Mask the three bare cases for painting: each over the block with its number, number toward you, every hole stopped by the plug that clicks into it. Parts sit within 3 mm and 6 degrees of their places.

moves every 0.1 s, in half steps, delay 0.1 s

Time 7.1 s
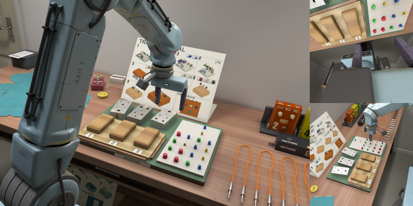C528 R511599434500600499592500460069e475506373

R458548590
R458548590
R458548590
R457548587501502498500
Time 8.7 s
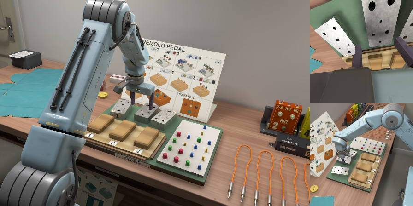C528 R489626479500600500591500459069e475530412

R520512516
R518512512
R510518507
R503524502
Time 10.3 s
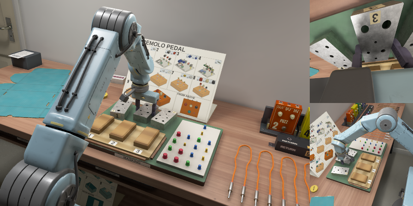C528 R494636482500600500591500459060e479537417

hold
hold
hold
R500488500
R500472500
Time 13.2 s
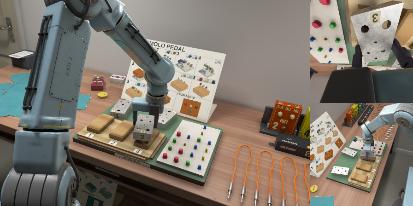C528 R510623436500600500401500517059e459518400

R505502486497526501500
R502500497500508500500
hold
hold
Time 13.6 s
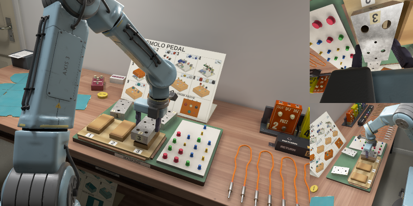C528 R511624432500600500408500539059e458518401

hold
hold
hold
R503500507
R505502511
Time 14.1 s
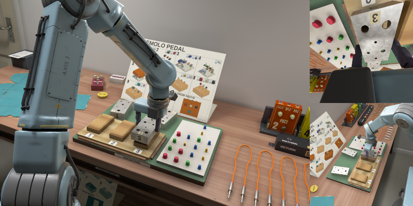C528 R511623432500600500408500539059e458518401

R504508508
R502512501
R500518500
R500522500
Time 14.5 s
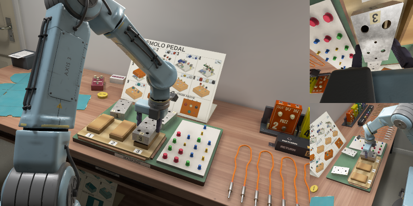C528 R512625433500600500408500539059e459519403

R500524500
R500522500
R500518500
R500514500
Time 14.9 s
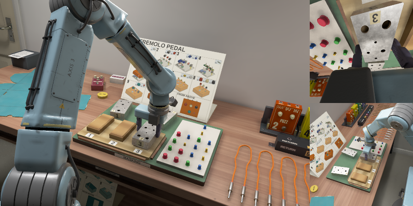C528 R512631433500600500408500539059e460522405

R498508499
hold
hold
R500500500
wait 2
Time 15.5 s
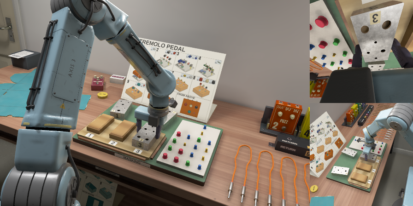C528 R512632433500600500408500539059e461522406

hold
R500500500500500500510
hold
hold
hold
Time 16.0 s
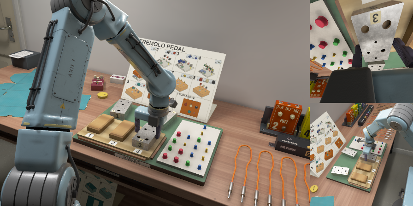C528 R512632433500600500408500539070e461522406

R500498500
R503492499
R504482498
R501472498
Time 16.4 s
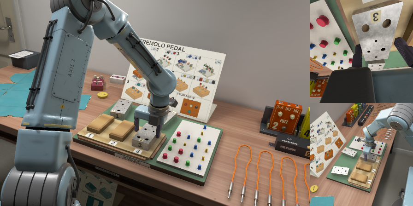C528 R512630433500600500408500539070e461522406

R505470511
R517478539499504502500
R531490568499508502500
R539498588500510500500
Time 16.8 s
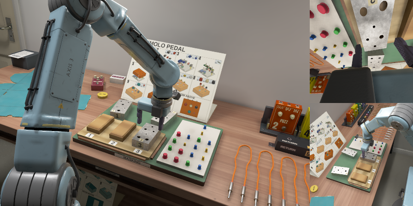C528 R515625439500600500409500541070e460521405

R542500594500512500500
R542504594500512500500
R538506587500510500500
R529508564500508500500
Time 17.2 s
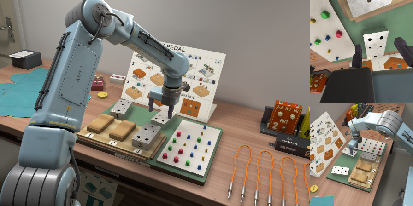C528 R524625459500600499412500548070e464533417

R519510540503506499500
R509506518
hold
hold
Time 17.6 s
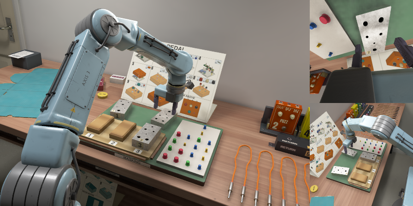C528 R527627467500600500414500551070e468541422

hold
hold
R501518498
R503536499
R502540501
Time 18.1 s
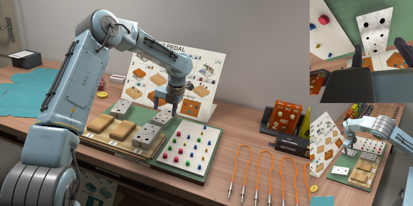C528 R527629467500600500414500551070e468541423

R500534500
R496522502
R495510504
hold
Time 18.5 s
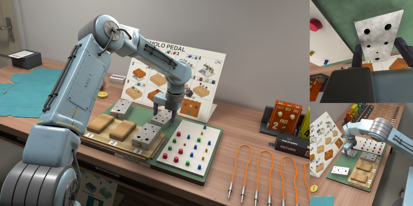C528 R527636467500600500414500551070e469545425

hold
R500500500500500500480
hold
hold
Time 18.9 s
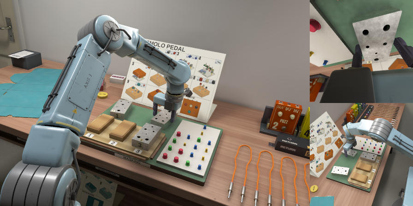C528 R527636467500600500414500551065e469545425

hold
hold
hold
hold
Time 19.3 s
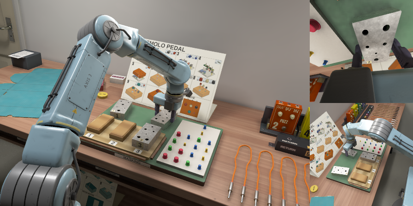C528 R527636467500600500414500551060e468545425

hold
R500486500
R500472500
R500454500
R497446501500498500500
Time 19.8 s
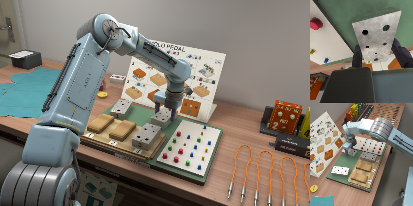C528 R527633467500600500414500551059e468544424

R485452494500480500500
R474466489500458500500
R464480485500440500500
R460490484500428500500
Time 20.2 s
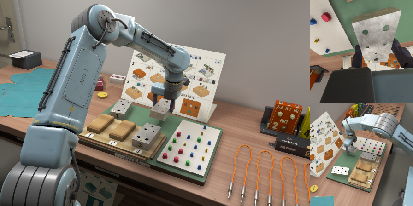C528 R524623466500600500407500537059e466537420

R460494484500424500500
R461498483500424500500
R460500484501424498500
R458498483501422498500
